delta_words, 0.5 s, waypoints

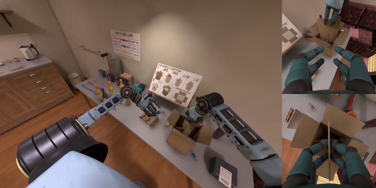R 311 506 328, 8 97 24, 97 -2 -23, 0, tips 19 -6 130, 19 6 130, -19 6 130, -19 -6 130. L 96 467 361, 81 57 -14, -17 -1 -99, 24, tips 19 20 131, 19 -20 131, -19 -20 131, -19 20 131. Base. Head 38 42. Camera 846, 0 67 74, 100 0 0

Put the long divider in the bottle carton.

R down 59 near 1 tipaway 0t500521488i500463469m500464470r500534473 L right 0 close 1i500500500m500500500r500500500 B500500500
